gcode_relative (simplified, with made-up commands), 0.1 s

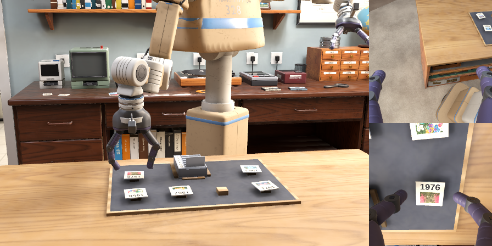R 162 -612 898, -5 5 -100, -72 -70 0, 66, tips 0 -42 146, 0 41 147. L 429 187 1152, 40 -61 -68, -78 -62 10, 126, tips 0 75 146, 0 -74 147. Base. Camera 878 -1303 1256, -60 76 -25, 78 62 0

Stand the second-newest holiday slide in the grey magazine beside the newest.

T1 G91 G1 X0.1 Y-1.1 Z-2.1 A0.0 B0.0 C0.0 S63.2
T1 M100 (thumb) 0.0 1.8 0.0
T1 M100 (index) 0.0 -3.4 0.0
